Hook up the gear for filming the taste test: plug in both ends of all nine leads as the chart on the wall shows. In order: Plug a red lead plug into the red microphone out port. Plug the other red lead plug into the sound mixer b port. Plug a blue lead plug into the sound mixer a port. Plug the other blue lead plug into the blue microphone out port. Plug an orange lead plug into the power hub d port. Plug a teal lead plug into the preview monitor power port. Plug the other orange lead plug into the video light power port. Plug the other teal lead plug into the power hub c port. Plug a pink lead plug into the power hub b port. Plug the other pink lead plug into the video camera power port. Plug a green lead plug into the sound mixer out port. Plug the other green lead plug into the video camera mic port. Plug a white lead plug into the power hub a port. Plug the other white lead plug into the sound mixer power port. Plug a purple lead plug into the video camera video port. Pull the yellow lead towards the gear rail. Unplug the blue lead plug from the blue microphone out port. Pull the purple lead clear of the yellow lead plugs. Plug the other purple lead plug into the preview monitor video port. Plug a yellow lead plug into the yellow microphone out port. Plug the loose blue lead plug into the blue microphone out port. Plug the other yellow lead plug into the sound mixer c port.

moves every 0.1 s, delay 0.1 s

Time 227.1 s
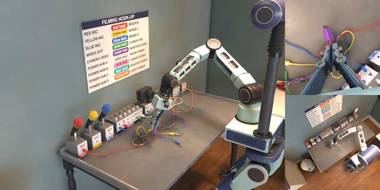C523 R513704606460591487419459459002e604605663

R517510480496501515500e513492501
R518513480496501514500e508518516
R517517480496501513500e504552535
R514518481495502514500
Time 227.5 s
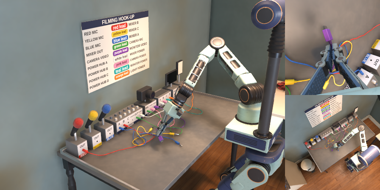C523 R521710597442580483429440462002e608613670

R510521484496502513500
R507524487497502510500
R504521492498501505500
R502515496500500502500
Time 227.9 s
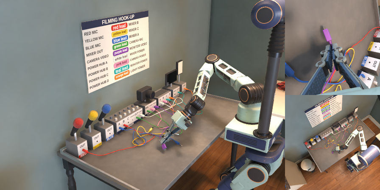C523 R524719591431569480438429468002e606638678

R501508499
R500503500500500500500
hold
hold
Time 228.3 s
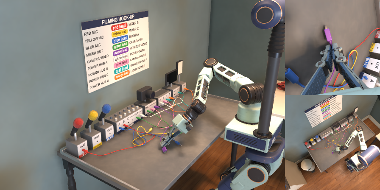C523 R524721591430569480438428468002e606641678

hold
hold
hold
hold
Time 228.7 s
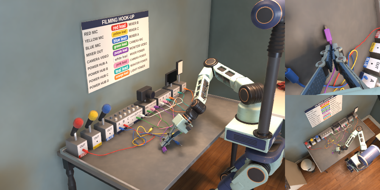C523 R524721591430569481438429467002e606641678

R500500500500500500511
hold
hold
hold
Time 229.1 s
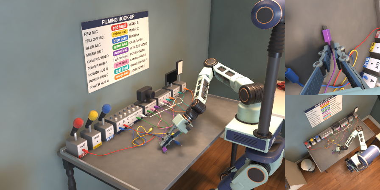C523 R524721591430569481438429467014e606641678

R500499500
R503496500500500499500
R505493501500499497500
R506487501500497492500
